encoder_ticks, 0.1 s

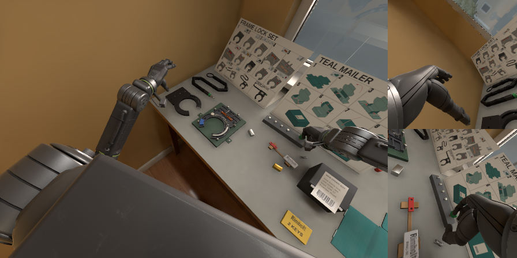R joints 95 60 -121 111 42 -46 62, 528 -270 863, 2 -12 -99, 98 19 0, 14, tips 14 21 91, 14 58 91, 5 37 62, -8 34 55, -18 33 50. L joints -4 29 11 131 18 -46 15, 520 311 998, 70 0 -71, -71 -1 -70, 81, tips 13 10 103, 18 -89 104, 3 -90 105, -11 -90 102, -24 -88 86. Torso joints 711. Base. Camera 116 27 1368, 49 22 -84, 40 -91 0
3125,2734,677,3305,2528,1527,2757,14,14,21,91,14,58,91,5,37,62,-8,34,55,-18,33,50,2000,2373,2178,3535,2257,1526,2219,81,13,10,103,18,-89,104,3,-90,105,-11,-90,102,-24,-88,86,711,0,0,2048

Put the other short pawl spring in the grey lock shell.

3091,2788,640,3238,2554,1695,2669,14,14,21,90,15,57,92,5,37,62,-8,34,55,-18,33,49,2001,2372,2177,3535,2256,1526,2219,81,13,10,103,18,-89,104,3,-90,105,-11,-90,102,-24,-88,86,711,0,0,2048
